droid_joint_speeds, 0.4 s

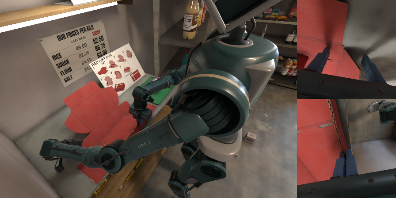R joints 43 1 -71 92 41 -96 -11, 359 95 60, 5 13 -99, -100 6 -4, 2. L joints 48 29 -23 35 67 -90 -108, 545 330 22, -4 -53 -85, 100 -7 0, 72. Torso joints 478. Base. Camera 51 514 698, 37 -65 -66, -89 -46 -5

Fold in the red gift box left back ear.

[0.00, 0.00, 0.00, 0.00, 0.00, 0.00, 0.00, 1.00, -0.04, 0.02, 0.01, 0.05, 0.01, -0.01, 0.01, 0.72, 0.000, 0.000, 0.000, 0.000]
